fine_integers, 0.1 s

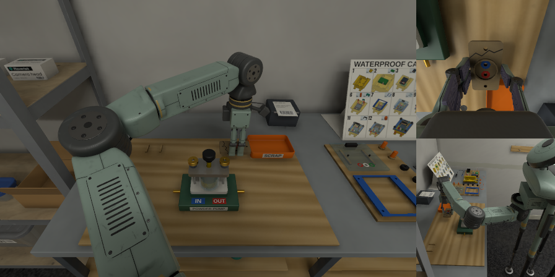R 730 -88 938, -1 1 -100, 100 0 -1, 55. Base. Head 0 39. Camera 242 0 1357, 78 0 -63, 0 -100 0
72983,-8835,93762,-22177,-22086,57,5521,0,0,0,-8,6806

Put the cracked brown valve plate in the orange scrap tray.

74880,-13736,93862,-22271,-22184,53,4643,-9,10,1,-11,6805
